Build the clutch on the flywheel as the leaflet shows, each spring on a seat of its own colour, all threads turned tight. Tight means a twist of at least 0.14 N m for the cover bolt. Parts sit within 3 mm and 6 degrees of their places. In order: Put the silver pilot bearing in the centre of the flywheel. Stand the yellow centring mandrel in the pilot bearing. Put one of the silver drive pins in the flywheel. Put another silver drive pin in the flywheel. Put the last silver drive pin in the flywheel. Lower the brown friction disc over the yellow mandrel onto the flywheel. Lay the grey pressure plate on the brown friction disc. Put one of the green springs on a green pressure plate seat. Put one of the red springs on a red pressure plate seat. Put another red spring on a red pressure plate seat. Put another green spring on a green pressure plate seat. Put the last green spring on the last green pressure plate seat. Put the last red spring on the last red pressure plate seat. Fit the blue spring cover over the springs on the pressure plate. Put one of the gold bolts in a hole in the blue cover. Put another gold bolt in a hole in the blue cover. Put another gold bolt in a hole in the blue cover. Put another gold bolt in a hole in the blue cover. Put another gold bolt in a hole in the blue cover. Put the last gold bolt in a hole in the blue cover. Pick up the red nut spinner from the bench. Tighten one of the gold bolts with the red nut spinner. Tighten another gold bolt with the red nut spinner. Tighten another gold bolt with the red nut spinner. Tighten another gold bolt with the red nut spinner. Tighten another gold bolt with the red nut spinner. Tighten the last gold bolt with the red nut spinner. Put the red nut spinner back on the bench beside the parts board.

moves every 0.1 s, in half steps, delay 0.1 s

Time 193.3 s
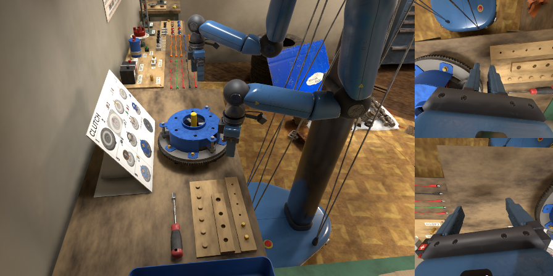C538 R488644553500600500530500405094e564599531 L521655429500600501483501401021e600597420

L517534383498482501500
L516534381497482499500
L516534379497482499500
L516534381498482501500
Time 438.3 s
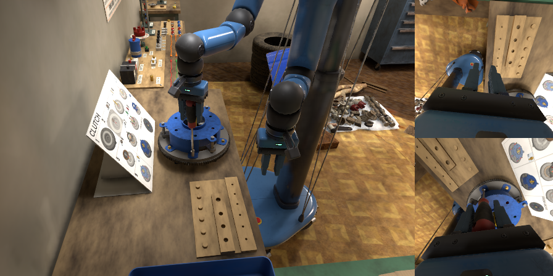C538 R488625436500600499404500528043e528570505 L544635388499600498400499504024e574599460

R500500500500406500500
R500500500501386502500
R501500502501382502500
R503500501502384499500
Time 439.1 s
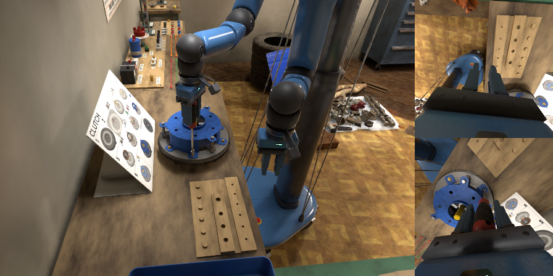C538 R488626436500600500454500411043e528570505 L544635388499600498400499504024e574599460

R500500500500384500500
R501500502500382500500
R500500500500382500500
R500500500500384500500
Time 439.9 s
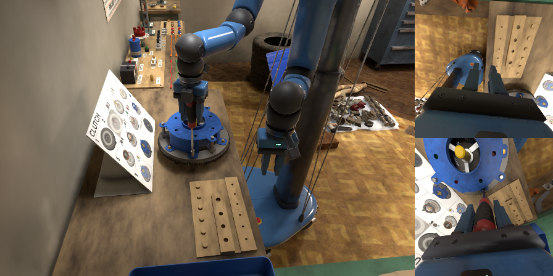C538 R488626436500600499599500484043e528570505 L544635388499600498400499504024e574599460

R501498502501382502500
R500500500500384500500
R500500500500384500500
R500500500500382500500
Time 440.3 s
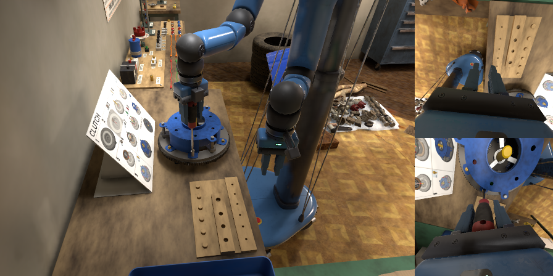C538 R488626436500600500581500558043e528570505 L544635388499600498400499504024e574599460

R500498500500382500500
R500498500500384500500
R500500500501384502500
R500500500501384502500
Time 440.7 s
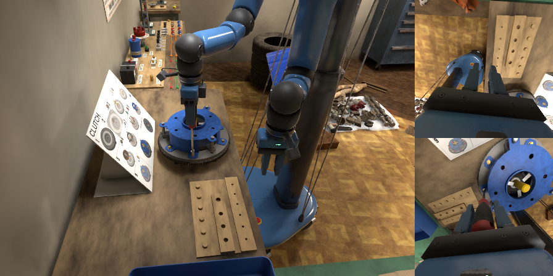C538 R488625436500600500494500600043e528570505 L544635388499600498400499504024e574599460

R502500499500390500460
R502500499500432500460
R500500500500476500460
hold
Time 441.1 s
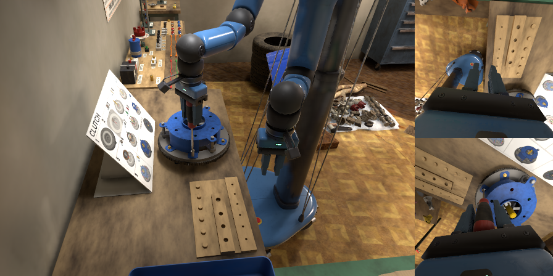C538 R488626436500600500429500571043e528570505 L544635388499600498400499504024e574599460

R501498502500500500462
R501498502
hold
hold
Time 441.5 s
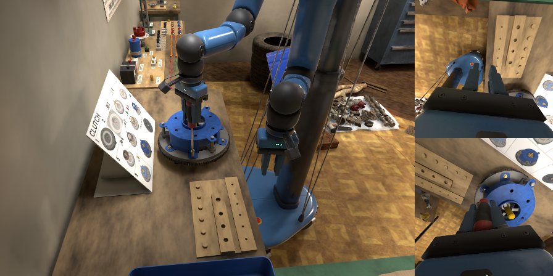C538 R488626436500600500428500569031e528570505 L544635388499600498400499504024e574599460

R500498500500550500500
R500498500500598500500
R500498500500612500500
R500498500500612500500
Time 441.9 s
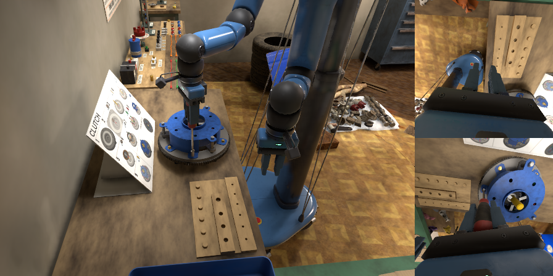C538 R488626436500600500467500594031e528570505 L544635388499600498400499504024e574599460

R500498500500614500500
R500498500500614500500
R500498500500614500500
R500498500500614500500
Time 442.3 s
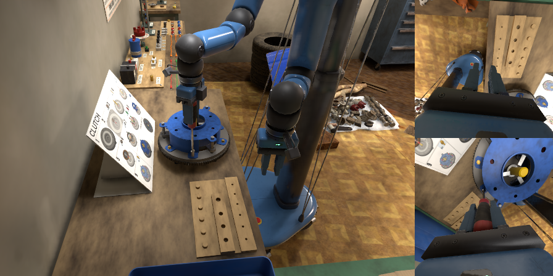C538 R488626436500600500551500586031e528570505 L544635388499600498400499504024e574599460

R500498500500614500500
R500498500500614500500
R500498500500614500500
R500498500501614502500
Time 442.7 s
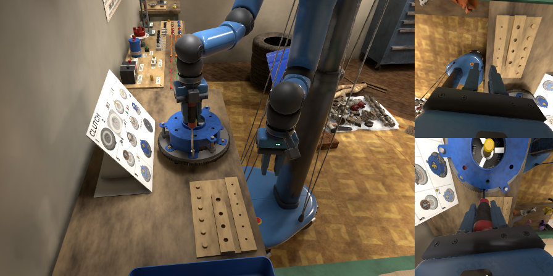C538 R488626436501600500599499517031e528570505 L544635388499600498400499504024e574599460

R500500500501614502500
R500500500499606503500
R499500503499566503500
R498500501500524500500
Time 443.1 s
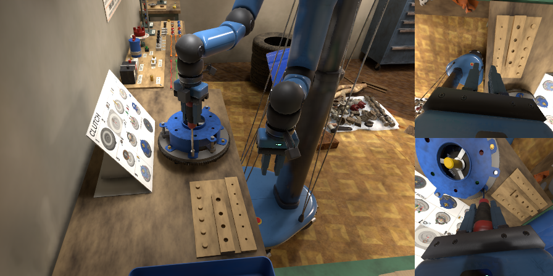C538 R488626436500600500581500442031e528570505 L544635388499600498400499504024e574599460

R498498501500506500500
hold
hold
R500498500501522502500
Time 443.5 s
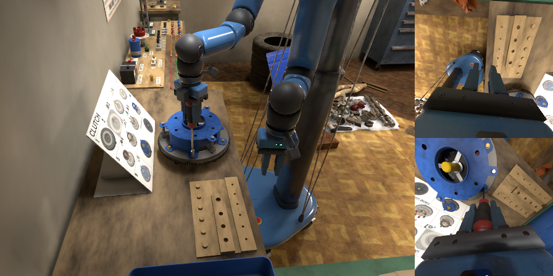C538 R488626436500600500579500438030e528570505 L544635388499600498400499504024e574599460

R500498500501538502500
R498498501500528500500
hold
hold
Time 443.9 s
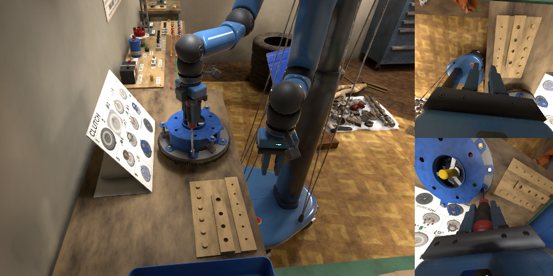C538 R488626436500600500567500426030e528570505 L544635388499600498400499504024e574599460

hold
R500498500501522502500
R500498500501538502500
R500498500500528500500
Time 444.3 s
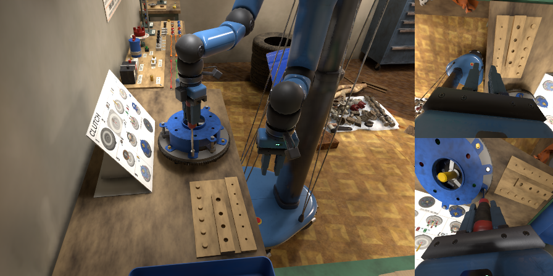C538 R488626436500600500560500420030e528570505 L544635388499600498400499504024e574599460

R498498501500512500500
hold
hold
R501498502500498500500
R501498502500488500500
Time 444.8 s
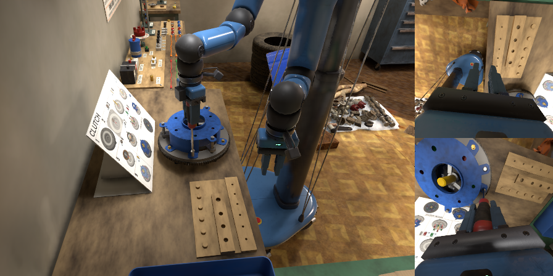C538 R488626436500600500554500416030e528570505 L544635388499600498400499504024e574599460

R500500500500484500500
R500500500
R500496500
R501492502
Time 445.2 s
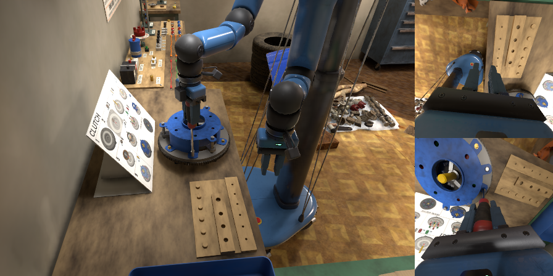C538 R488626436501600500560500420030e528570505 L544635388499600498400499504024e574599460

R501488502
R500488500
R500488500
R502486499
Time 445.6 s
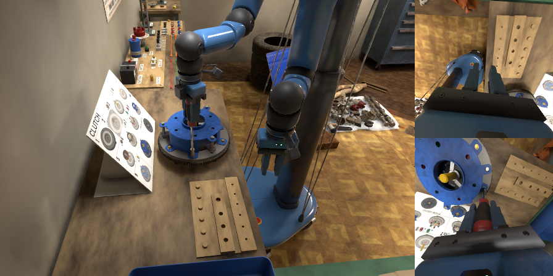C538 R488624436500600500560500420030e528570505 L544635388499600498400499504024e574599460

R502486499
R500486500
R501490502
hold
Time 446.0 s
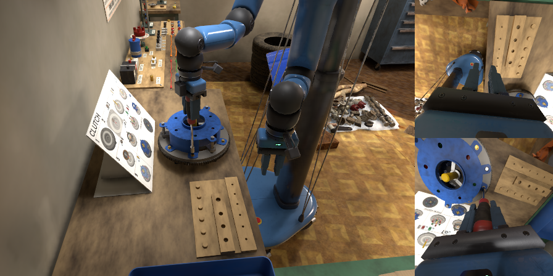C538 R488621436500600500560500420030e528570505 L544635388499600498400499504024e574599460

hold
hold
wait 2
R496494508496486499500 L491498516491500488500
R493486515489472498500 L482496532481500477500
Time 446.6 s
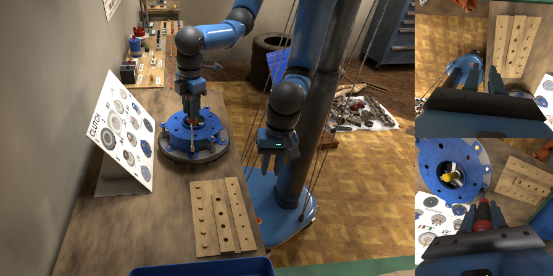C538 R488621436500600500560500420030e528570505 L544635388499600498400499504024e574599460

R488480526482460496500 L475492543471502472500
R484478533476450498500 L472490551464506471500
R485478535473442501500 L468488552458510473500
R488478536470436507500 L467488548455514476500
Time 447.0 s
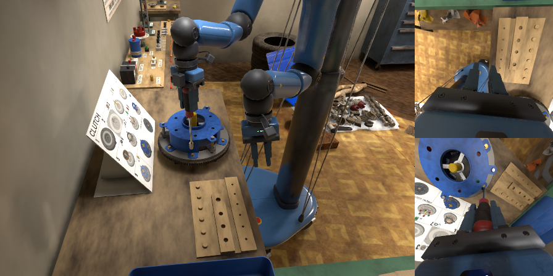C538 R485617441504599487580489442030e527576513 L539634396519596478402520503024e582598465

R490478536468434512500 L465488545454520479500
R491480535466434517500 L463488543452526486500
R491482539463432522500 L461486544452530490500
R494484541462430531500 L458484547450536493500
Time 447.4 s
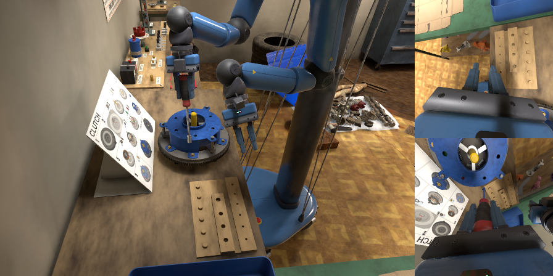C538 R483612449508594466599489490030e528584525 L531631407527577442408538506024e592597460

R495484540462432537500 L454484549450542497500
R497486537465440538500 L452484549454546502500
R498490530469448537500 L454486549457548505500
R501494521479462529500 L453486547460550506500
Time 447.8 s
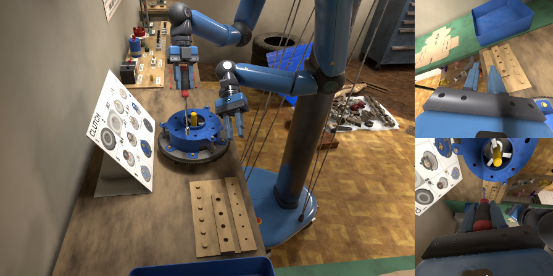C538 R481609457508584447593513535030e533591539 L522628416510552415412544516024e595596450

R502496512486476520500 L451486548462554507500
R499498504493488511500 L454488549466556506500
L455488553469558507500
R500500500 L453490553473560508500
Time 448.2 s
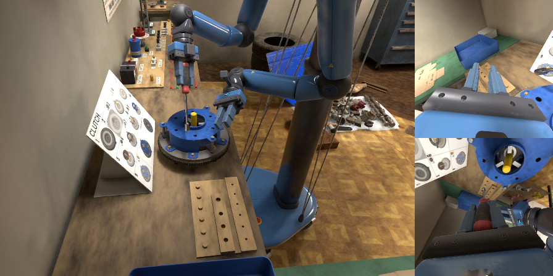C538 R482608461507577436577537552030e536593544 L512625427473523407420548536024e596595441

L454490555475562507500
L457490556477562506500
L459490557479562506500
L461492557480562503500
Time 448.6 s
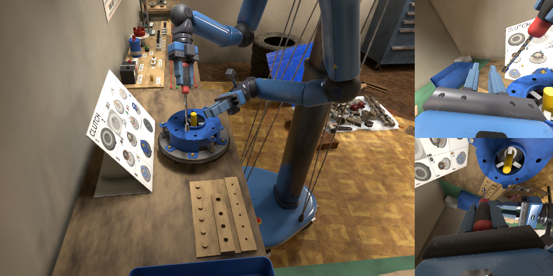C538 R481608461507577436576537553030e536593544 L500622441428500430441554561024e599592433

L466494553482560502500
L475496543487548500500
L485498529491532499500
L492498514495516498500
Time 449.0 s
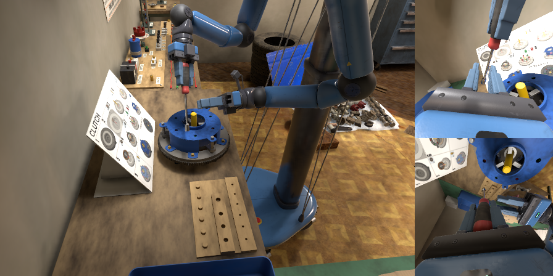C538 R481608461507577436576537553030e536593544 L493620452406492467469561573024e607589432

L497500503
hold
hold
hold
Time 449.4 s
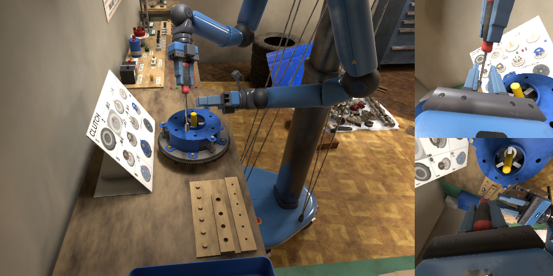C538 R481608461507577436576537553030e536593544 L492620454404492474475563573024e610588434

hold
hold
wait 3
L503500501
hold
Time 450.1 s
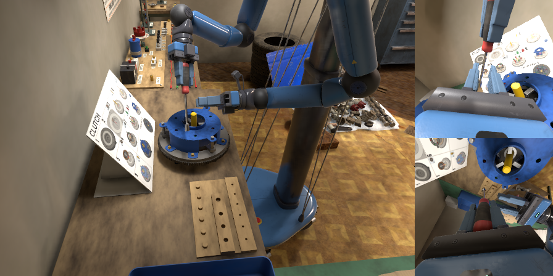C538 R481608461507577436576537553030e536593544 L492620454404492474475563573024e610588434

hold
hold
L486498497
L469498492
L462498490501500502500
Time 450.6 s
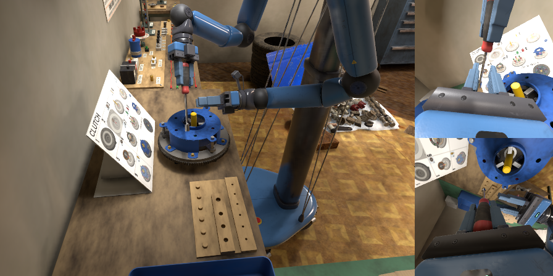C538 R481608461507577436576537553030e536593544 L491620454404492474475563573024e610588435

L462496490
L465498491
L469498492
L483498495
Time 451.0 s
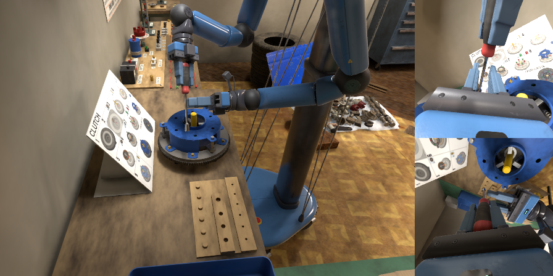C538 R481608461507577436576537553030e536593544 L483620452404491473474563573024e608591443

hold
L502500499
L502500499500500500476
hold
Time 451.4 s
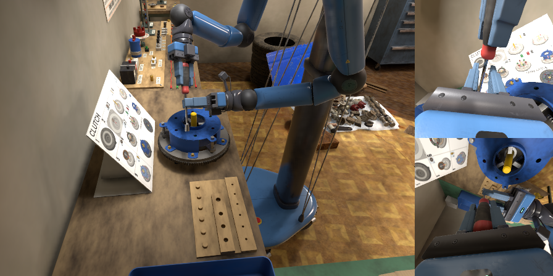C538 R481608461507577436576537553030e536593544 L480620451404491474474563573024e607592445

hold
hold
hold
hold
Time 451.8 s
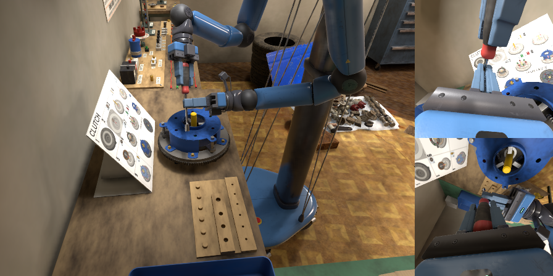C538 R481608461507577436576537553030e536593544 L481620451404491474474563573006e607592445

hold
hold
R500500500498500501516
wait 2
R500498500
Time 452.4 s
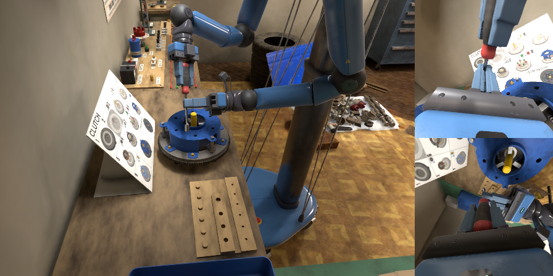C538 R481608461507576436576537553034e536593544 L481620451404491473474563573006e607592445

hold
hold
R499490509
R499470526
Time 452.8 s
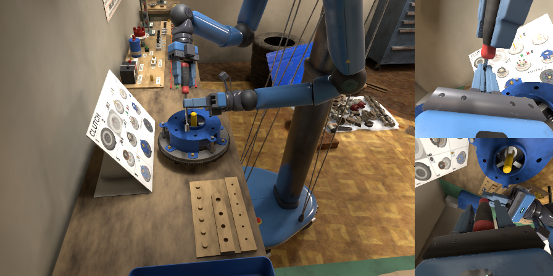C538 R481608461507576436576538553046e536593544 L481620451404491474474563573006e607592445

R498452541
R495438551
R495438551
R496450542
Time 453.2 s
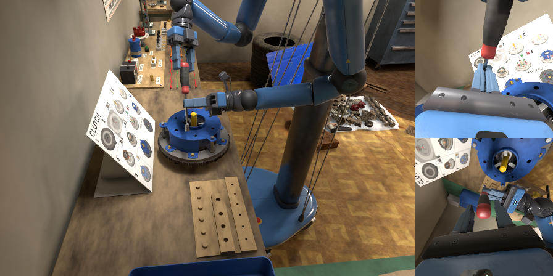C538 R480597470506576435576538552046e535593545 L481620451404491474474563573006e607592445

R498468529
R500486511
hold
hold
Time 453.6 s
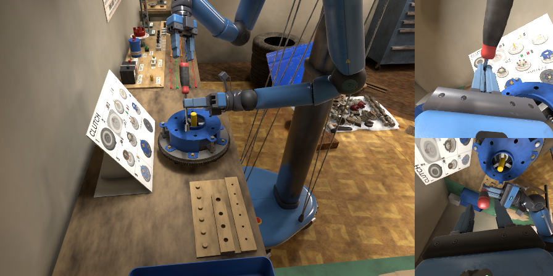C538 R480591476507576436576538552046e532593546 L481620451404491474474563573006e607592445

hold
hold
R502508516504512494500 L499508485508490499500
R503520537509524488500 L497518467516476498500
R505530556513536483500 L494530449526464495500
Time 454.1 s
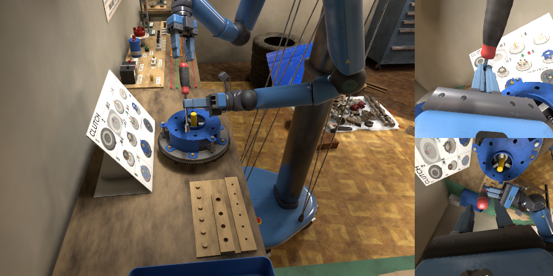C538 R480591476506576436577537552046e533593547 L481620450404492472473562574006e606592445

R506540570517546477500 L496540436533454490500
R509542578517552477500 L498546430536448489500
R509542578517552477500 L498548430537446491500
R509544578517552477500 L499548432539446490500
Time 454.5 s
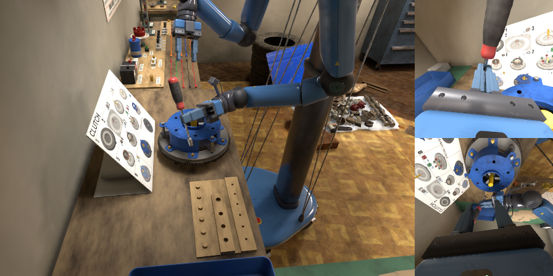C538 R481599489500583444594520529046e541596553 L480627438416505446454548575006e598595447

R509544578516554479500 L501548432539448490500
R509544578516554479500 L501542434541448489500
R511542577516552479500 L502536435543450491500
R511542577517554481500 L501542438543452491500
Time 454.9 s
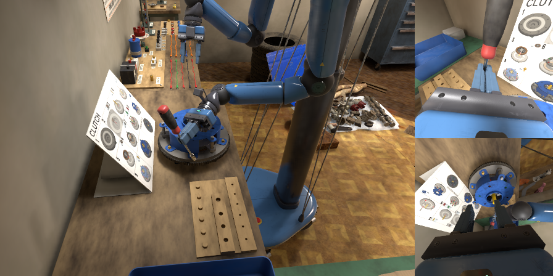C538 R483610508493590457599500484046e551598559 L480639421449533421426530561006e585598453

R512542579515554482500 L499550439544452492500
R512542579515554482500 L498556441545454494500
R511542577515554484500 L498558443547456494500
R511542577515554484500 L497556446549458495500
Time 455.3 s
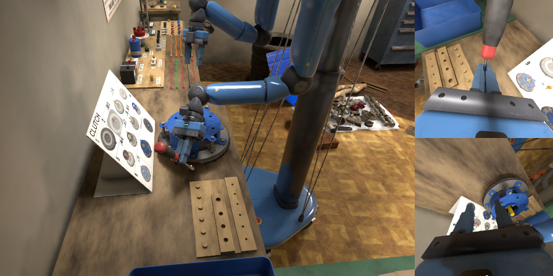C538 R486619526491595471583491445046e559599562 L480650408480562425409517538006e570599455

R511542577515554484500 L495550446551460499500
R513540576516554486500 L496546448551460500500
R514540578517554488500 L494546449552462502500
R513540576517554488500 L490546448553466506500
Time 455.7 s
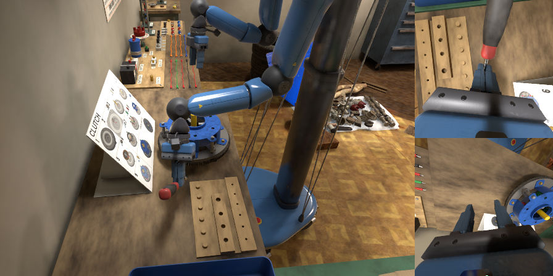C538 R488628543494599485552491415046e565599563 L479662396502587451401509513006e553596449

R513540572515550488500 L488544449553468511500
R510530558512540491500 L489538457547472513500
R506520540509528495500 L490534465536478512500
R503510520506514498500 L494538479520488508500
